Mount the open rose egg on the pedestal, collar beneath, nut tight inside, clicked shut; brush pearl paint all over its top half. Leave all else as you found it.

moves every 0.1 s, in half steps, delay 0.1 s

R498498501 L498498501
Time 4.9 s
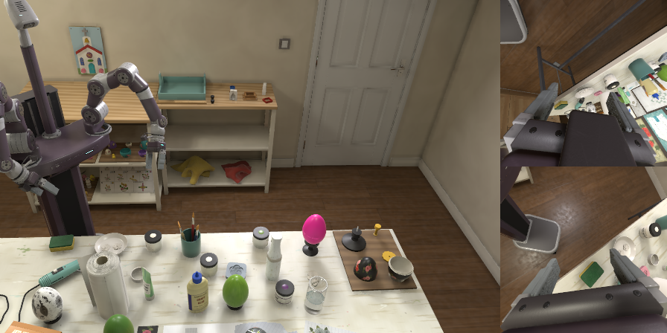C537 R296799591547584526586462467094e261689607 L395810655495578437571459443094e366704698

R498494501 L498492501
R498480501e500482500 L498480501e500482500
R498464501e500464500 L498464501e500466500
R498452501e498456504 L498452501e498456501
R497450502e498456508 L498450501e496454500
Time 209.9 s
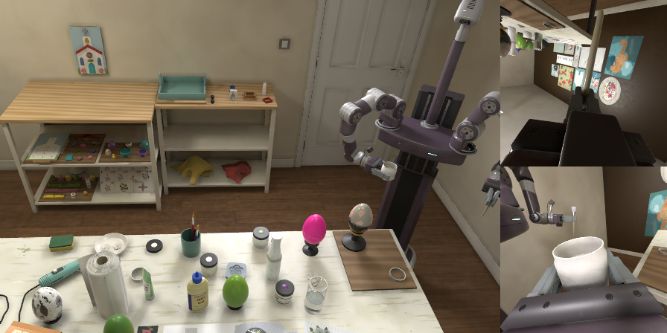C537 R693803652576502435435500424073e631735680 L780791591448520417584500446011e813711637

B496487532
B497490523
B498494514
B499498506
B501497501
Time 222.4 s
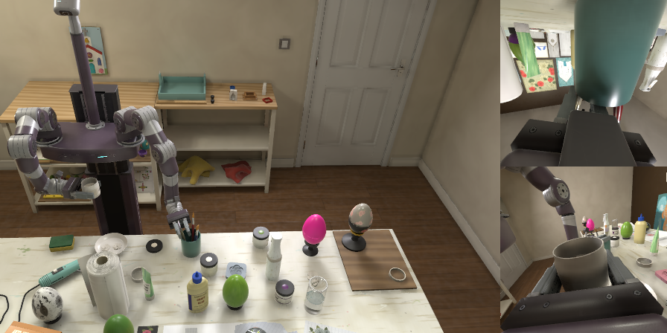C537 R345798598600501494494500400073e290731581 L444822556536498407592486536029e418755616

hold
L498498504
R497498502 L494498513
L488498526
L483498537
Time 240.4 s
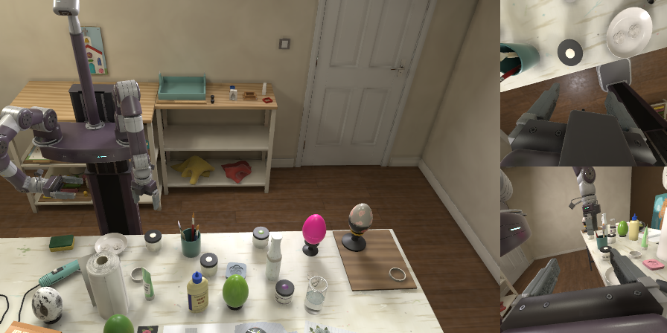C537 R325798599600501494494500400094e261731581 L402805584500600500408500538088e389686615

hold
hold
hold
hold
hold
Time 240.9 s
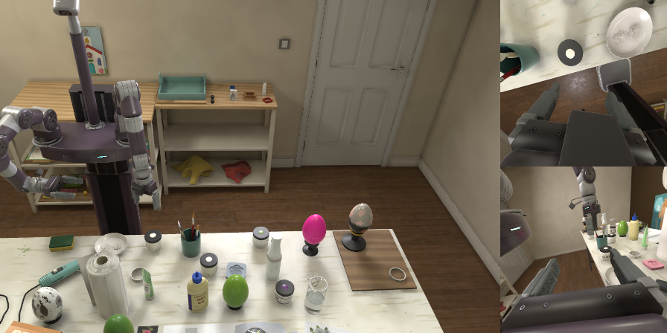C537 R325798599600501494494500400094e261731581 L402805584500600500408500538088e389686615

hold
hold
hold
hold
hold
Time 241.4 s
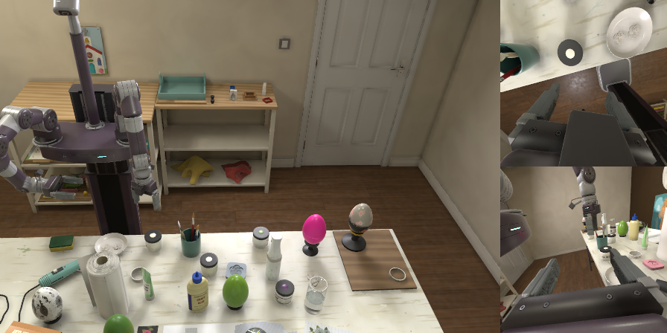C537 R325798599600501494494500400094e261731581 L402805584500600500408500538088e389686615

done
